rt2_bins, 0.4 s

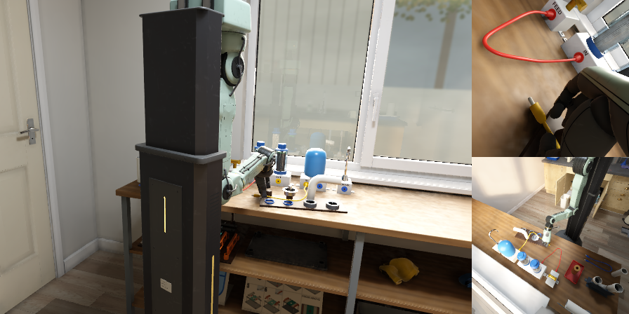R 510 48 15, 11 -15 -98, 79 62 0, 14, tips 22 33 128, 24 79 130, 8 52 89, -14 48 79. Base. Camera -767 -609 542, 82 53 -23, 55 -84 4

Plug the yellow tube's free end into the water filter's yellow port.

0 128 128 123 128 128 128 230 129 129 128 128 127 128 128 128 128 128 128 128 128 128 128
